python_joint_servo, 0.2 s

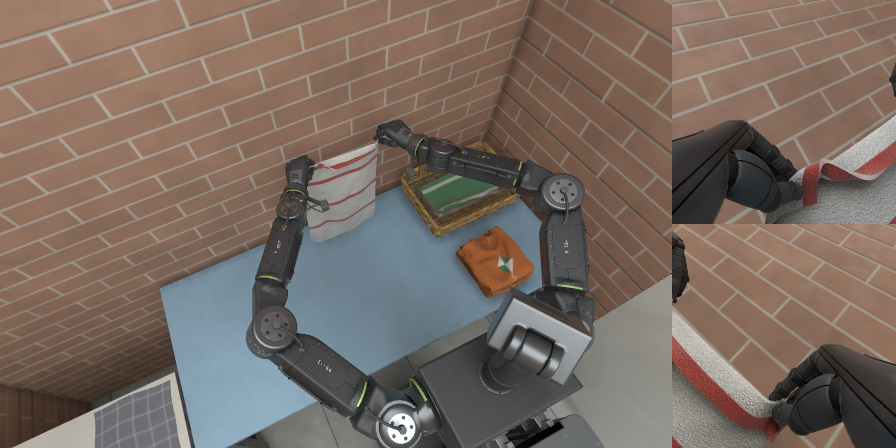R joints 114 35 -110 80 34 -18 78, 733 -100 494, 67 30 -68, 62 28 73, 0, tips 10 35 103, 18 45 106, 0 45 107, -11 39 103, -24 40 92. L joints 116 36 -117 76 22 -4 104, 733 116 493, 59 -48 -65, -66 19 -73, 1, tips 14 -30 105, 18 -44 106, 5 -43 106, -11 -40 104, -23 -40 92. Torso joints 779. Base. Camera 31 290 1328, 50 -16 -85, -41 -91 -7
right.servo_j([1.994, 0.606, -1.920, 1.394, 0.588, -0.307, 1.359])
right.gripper.move(0.000)
right.move_thumb(0.010, 0.035, 0.103)
right.move_index(0.018, 0.045, 0.106)
right.move_middle(0.000, 0.045, 0.107)
right.move_ring(-0.011, 0.039, 0.103)
right.move_little(-0.024, 0.040, 0.092)
left.servo_j([2.032, 0.633, -2.037, 1.330, 0.377, -0.070, 1.808])
left.gripper.move(0.001)
left.move_thumb(0.014, -0.030, 0.105)
left.move_index(0.018, -0.044, 0.106)
left.move_middle(0.005, -0.043, 0.106)
left.move_ring(-0.011, -0.040, 0.104)
left.move_little(-0.023, -0.040, 0.092)
torso.move(0.779)
base.move(0.000, 0.000, 0.000)

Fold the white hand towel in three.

right.servo_j([1.994, 0.607, -1.919, 1.394, 0.587, -0.307, 1.359])
right.move_thumb(0.016, 0.058, 0.092)
right.move_index(0.016, 0.028, 0.099)
right.move_middle(0.004, 0.034, 0.102)
right.move_ring(-0.010, 0.039, 0.102)
left.servo_j([2.032, 0.633, -2.037, 1.331, 0.376, -0.070, 1.808])
left.gripper.move(0.000)
left.move_thumb(0.016, -0.059, 0.091)
left.move_index(0.016, -0.025, 0.097)
left.move_middle(0.004, -0.033, 0.101)
left.move_ring(-0.010, -0.039, 0.102)
left.move_little(-0.023, -0.041, 0.092)
